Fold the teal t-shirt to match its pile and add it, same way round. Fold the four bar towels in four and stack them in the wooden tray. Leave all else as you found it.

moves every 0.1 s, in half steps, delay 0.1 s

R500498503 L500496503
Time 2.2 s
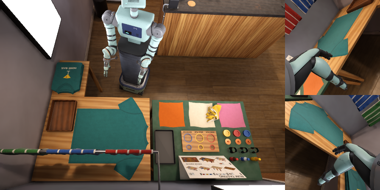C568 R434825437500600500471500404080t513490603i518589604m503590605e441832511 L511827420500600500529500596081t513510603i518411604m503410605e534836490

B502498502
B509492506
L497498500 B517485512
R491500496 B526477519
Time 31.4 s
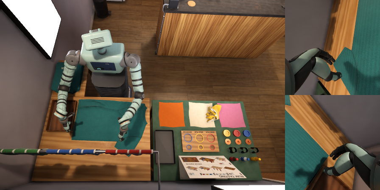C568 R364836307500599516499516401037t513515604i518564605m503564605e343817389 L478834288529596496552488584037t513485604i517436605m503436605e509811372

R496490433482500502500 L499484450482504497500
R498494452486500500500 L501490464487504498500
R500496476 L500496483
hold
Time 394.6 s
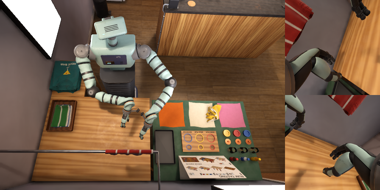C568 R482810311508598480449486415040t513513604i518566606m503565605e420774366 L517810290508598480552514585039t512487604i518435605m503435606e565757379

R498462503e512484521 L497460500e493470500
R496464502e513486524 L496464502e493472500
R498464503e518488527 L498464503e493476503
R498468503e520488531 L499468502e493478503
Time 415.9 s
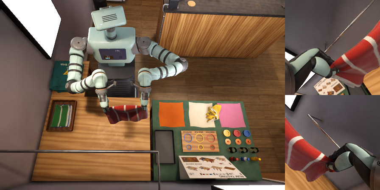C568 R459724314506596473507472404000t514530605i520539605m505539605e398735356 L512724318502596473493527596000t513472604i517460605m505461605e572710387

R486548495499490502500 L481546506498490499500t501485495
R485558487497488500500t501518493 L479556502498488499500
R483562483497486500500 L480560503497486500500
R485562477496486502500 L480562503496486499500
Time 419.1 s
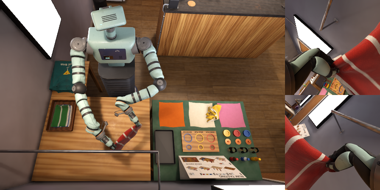C568 R467772264538585462559447439000t513530605i520539605m505539605e404747359 L505772300537585462441553561000t514472604i518460605m506462606e541735365

hold
R498500506e504504501 L498500503e497510500
R498508506e507518500 L498510503e498540503
R499522504e509534501 L498524503e500572507
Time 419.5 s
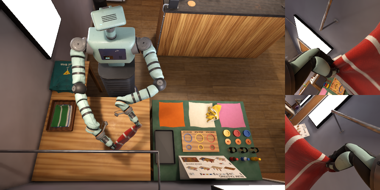C568 R467772264537585462559447439000t513530605i520539605m505539605e404748359 L505772301537585462441553561000t514472604i518460605m506462606e541735365

R500534503e510546500 L500536503e499594509
R500544503e510554500 L500544503e495610511
R499552504e509558501 L499552502e488618516
R499546504e507552500 L499546502e488602514
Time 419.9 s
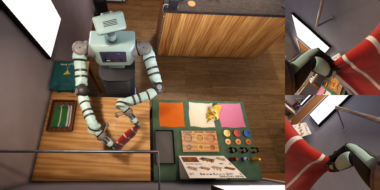C568 R467782264537585462559447439000t513530605i520539605m505539605e405758359 L505782300537585462441553561000t514472604i518460605m506462606e541755367

R499540504e504546498 L498540503e486590512
R498536506e501546498 L498538503e485586511
R497532505e500546497 L498534503e486578510
R498534503e501546496 L499534504e483578510
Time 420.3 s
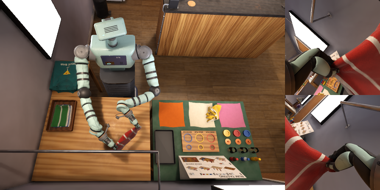C568 R467792264538585462559447439000t513530605i520539605m505539605e405770359 L505792300537585462440553561000t514472604i518460605m506462606e538777370

R499536504e499548494 L499536504e480580511
R501534506e498548496 L499536502e477580511
R499534504e498548496 L499534502501500498500e472580512
R499532504e498548496 L498534503e467584516
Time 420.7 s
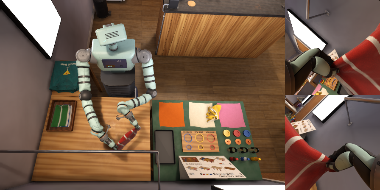C568 R467801264537585462559447439000t513530605i520539605m505539605e404781359 L505801300537585462440553561000t514472604i518460605m506462606e534796373

R499526504e496548495 L498528503498500499500e461584517
R498514506e496540492 L499516504e457574516
Re498520496 Le461548517
hold
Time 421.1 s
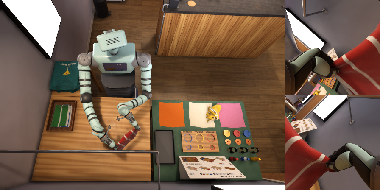C568 R467807264537585462559447439000t513530605i520539605m505539605e402792358 L505807301537585463440552561000t514472604i518460605m506462606e525814377

hold
hold
hold
hold
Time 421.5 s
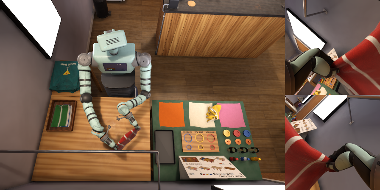C568 R467806264538585462559447439000t513530605i520539605m505539605e402792358 L505806301537585462441553561000t514472604i518460605m506462606e522816378

hold
hold
hold
R507504497 L507504497
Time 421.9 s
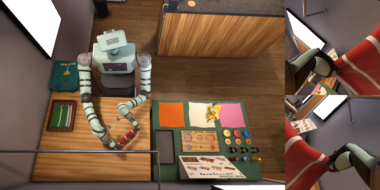C568 R467806264538585462559447439000t513530605i520539605m505539605e402792358 L505807301537585462441553561000t514472604i518460605m506462606e523816378

R514514490499500502500 L513514489
R518524488 L516524484
R515532489 L516532487
R508536496 L509534494
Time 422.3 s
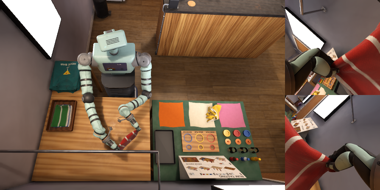C568 R470812261537585462559447440000t513530605i520539605m505539605e409789357 L508812298537585462441553561000t514472604i518460605m506462606e526816378

R501534506 L500534503
R490534515 L489534512
R481532523 L482534519
R474528526 L477530525
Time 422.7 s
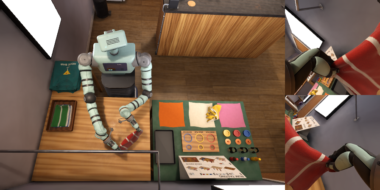C568 R469820262537585462559447440000t513530605i520539605m505539605e408794359 L506820299537585462441553561000t514472604i518460605m506462606e526819382

R473524528 L474524526
R472520532500498500500 L473518528
R471516534 L472516532
R471516534 L472518532
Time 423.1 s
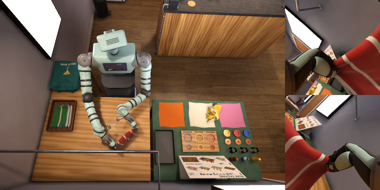C568 R463825268537585462560447440000t513530605i520539605m505539605e400803363 L501825305537585462441553561000t514472604i518460605m506462606e522823386

R472518532 L472520529
R475520529 L473522528
R478522528502500501500 L476522527502500501500e488510514
R478524528 L476524527e489510512
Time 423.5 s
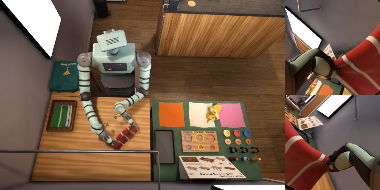C568 R458830274537585462560447440000t513530605i520539605m505539605e394809367 L495830310537585462441553561000t514472604i518460605m506462606e519826389

R477526525 L477524525
R477526525502500501500 L479526527502500501500
R477524525 L479526527
R479526527 L477528525500500503500
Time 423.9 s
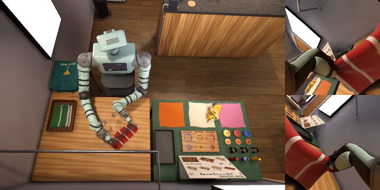C568 R452837279536586463560448439000t513530605i520539605m505539605e388815374 L489837316536586463440552561000t514472604i518460605m506462606e515829394

R479526527502500501500 L478528524
R478528524 L480528525502500501500
R478528524502498501500 L480526525
R480528525 L478526524502500501500
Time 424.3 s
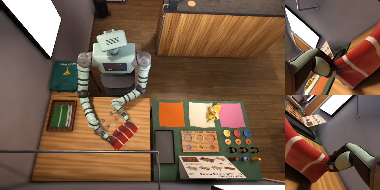C568 R447843284535586464561449439000t513530605i520539605m505539605e385819377 L485843321536586464440551562000t514472604i518460605m506462606e513831398

R480526525502500501500 L478528524
R478526524 L478528524500500503500e489504512
R478528524 L480530525e491502509
R481530523500500503500 L481530523502500501500e493502507
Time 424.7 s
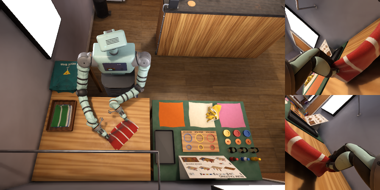C568 R442850289535587464561450438000t513530605i520539605m505539605e380822384 L479850326535587464439550562000t514472604i518460605m506462606e510833402

R481530523 L482530522502500501500e494500501
R481530523502500501500 L482530522e496498499
R481530523 L481530523502500501500e496498499
R481530523502500501500 L481530523503500502500e494498498
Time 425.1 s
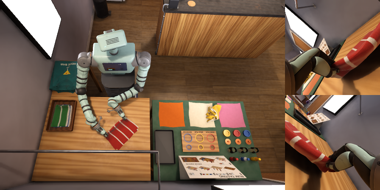C568 R438857294534587465561451438000t513530605i520539605m505539605e378824387 L475857330535587465439549562000t514472604i518460605m506462606e509833402

R479528522 L481528523e492498497
R479526522502500501500 L481526523e491498499
R480526525 L480526525500500503500e490498497
R479524527500500503500 L477524525e487498498
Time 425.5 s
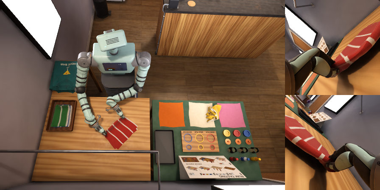C568 R432865299533588466562452437000t513530605i520539605m505539605e374827394 L470865336533588466438548563000t514472604i518460605m506462606e506832402

R477520525 L477522525502500501500e484496498
R482514522 L482516522e486496500
R487508518 L488508516e490498500
R493504510 L493502510e496500499
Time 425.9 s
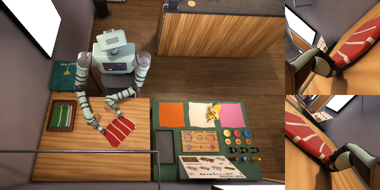C568 R428868303533588466562453437000t513530605i520539605m505539605e372828397 L466869340533588466438548563000t514472604i518460605m506462606e504832402

hold
L502498501
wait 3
R503498500 L503498502
L504500501
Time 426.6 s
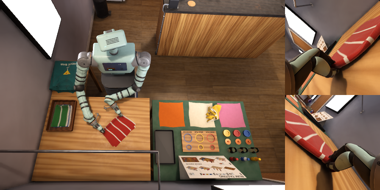C568 R427869304533588466562453437000t513530605i520539605m505539605e371828398 L465869341533588466438547563000t514472604i518460605m506462606e503832402

R504498501
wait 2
R502496501
R503496500t501516494i496491496 Lt500485495i499510495m498505497
Rt500510497i497497498m499501499 L506498499t500490497i500503498m498500498
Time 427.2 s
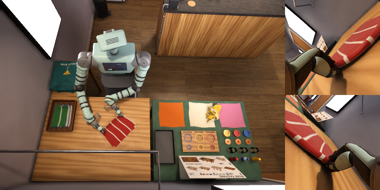C568 R428869304533588466562453437000t513530605i520539605m505539605e372828398 L465869341533588466438547563000t514472604i518460605m506462606e504832402

R506494499t500503499i499505500m499508500 L507496497t499497500i501493501m498491500e507496490
R506494499t500498500i500510501m499511501 L506496499t499500501i501490501m499490500e506494487
R506494499t500500499i500512501 L506496499t499502501i500490500m499489500e505494489
R506494499t500496500i500513500m499508500 L506494499t500504500i500493500m499492500e505496489
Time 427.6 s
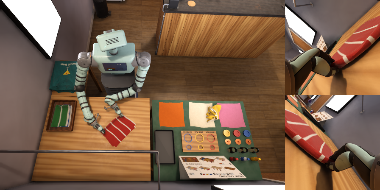C568 R428869303532588466562453437002t513530604i518543606m504546605e372828397 L466869340533588466438547563003t513470604i518454605m504455605e505831401

R504494498t500497500i500505499m500504500 L503494500m500495500e504496491
R504494498t500495501i500504500m500505500 L503494500t500505500i500496500m500496500e504496491
R506492499t500495500i500503500m500504500 L506494499t500505500i500496500m500496500e505494489
Rt500495500i500504500m500504500 L506496499t500505500i500496500m500496500e505496489
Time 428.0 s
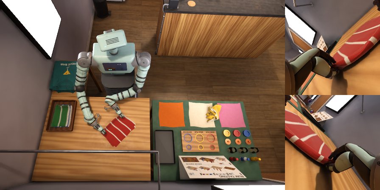C568 R429868302533588466562453437016t512525605i518554605m504554605e373828396 L467868339533588466438547563016t513475604i518446605m503446605e506830398

R504494501t500496500i500503500m500503500 L504496498t500504500i500496500m500496500
R504494498t500496500i500504500m500504500 L504494498t500504500i500496500m500496500
hold
hold
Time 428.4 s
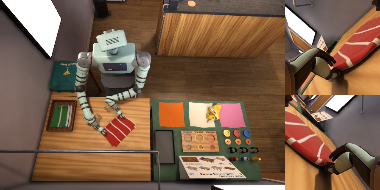C568 R430868302533588466562453437024t512521605i518558605m504558605e373828396 L467868339533588466438547563025t513479604i518442605m503442605e507830398

L503498502
hold
hold
R498496506t500499500i500501500m500501500 L495496507t500501500i500499500m500499500
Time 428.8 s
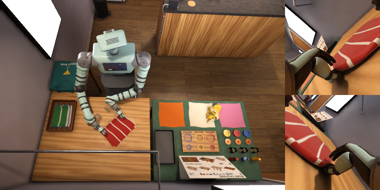C568 R430868301533588466562453437028t512519604i518560605m503560605e373828396 L468868339533588466438547563028t513481604i518440605m503440605e507830398

R494496513502500501500t500498500i500502500m500502500 L489496512502500501500t500503500i500497500m500498500e493498500
R486496520t500497500i500502500m500503500 L486496517m500498500e490498503
R479494522502500501500m500502500 L482494522500500503500t500503500m500498500
R478490524503500502500t501498500i500502500m500502500 L480490525502500504500i500499500
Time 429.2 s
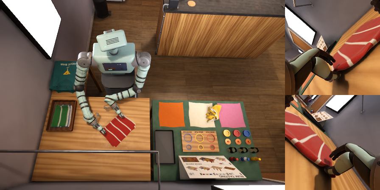C568 R427867304532589467562454437032t512517604i518562605m503562605e371828398 L465867341532589467438546563033t512483604i518438605m503438605e505830398

R480486525505500503500t501498500 L480488525505500503500i500499500m500498500
R485482521504500505500m500501500 L485484521505500503500
R490480515504502505500t500498500i500501500m500501500 L490480515502502504500t500501500i500499500
R497478508505504503500 L498478506502504504500
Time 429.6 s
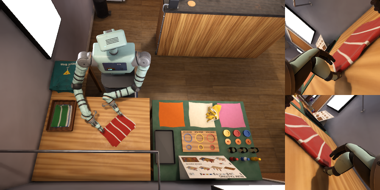C568 R422864309529591470563458435036t513515604i518563605m503564605e365827402 L460864346529591469437542565036t512485604i518437605m503436605e502832403

R503476502505504503500i500501500m500501500 L503476500505506503500t500502500i500499500m500499500
R504472501504506505500t500499500 L507474497505506503500i500499500
R503468500504508505500t500499500i500501500m500501500 L509472494505508503500i500499500m500499500
R503466500503508502500 L513468489505508503500i500499500
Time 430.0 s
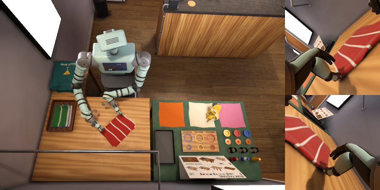C568 R422860309525593471562462431037t513514604i518564605m503564605e365827402 L461860345526592471439538569038t512486604i518436605m503435605e504832402

R504466501503508502500t500499500i500501500m500501500 L516466487504506505500i500499500m500499500
R506470499503506502500 L518472486502506504500
R506478499503504502500 L515478489502504501500
R504486501 L510486493
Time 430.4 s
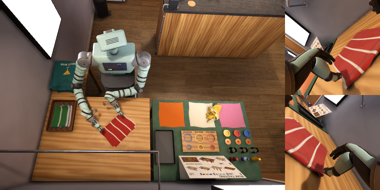C568 R423854309522594473559465427039t513513604i518565605m503565605e365827401 L464854342521594473441535573039t512486604i518435605m503434605e509831400

hold
hold
R500498503
L502496501500502500500t501501500
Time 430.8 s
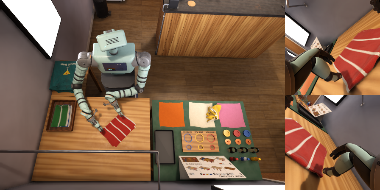C568 R423853309521594473559466427039t513513604i518565605m503565605e366827401 L464853342522594473442535573039t512486604i518435605m503434605e510831399

R504494505502506501500 L507494493503506502500
R504490508505512503500t500499500i500501500m500501500 L514492483505512503500t500501500i500499500m500499500e527494482
R506486512507520505500 L523488475508520503500t500501500e548484468
R508484513509528504500t500499500i500502500m500501500 L527484465509526504500t500501500i500499500e564472452
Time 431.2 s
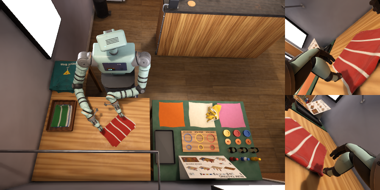C568 R423852310518595474554469422040t513513604i518566605m503566605e367828402 L466852339518595474446532578041t513487604i518434605m503434605e513831397

R508484513509530504500t500499500 L527486462509530504500i500499500e571460445
R510486514509530504500t500499500m500501500 L525488464509530504500t500501500i500499500m500499500e570454447
R510488514509530504500t500499500 L524488463511528505500e565448450
R510490514511528505500t500499500m500501500 L519488462511528505500t500501500i500499500e560444454
